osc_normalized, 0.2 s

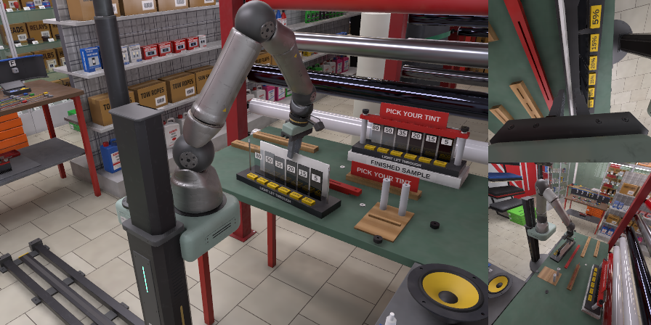R 425 -81 138, 1 17 -99, -99 13 1, 18. Base. Camera -654 -767 715, 69 58 -43, 63 -78 -4

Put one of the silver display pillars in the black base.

[0.009, -0.053, 0.158, 0.000, 0.000, 0.000, 0.23, 0.000, 0.000, 0.000]
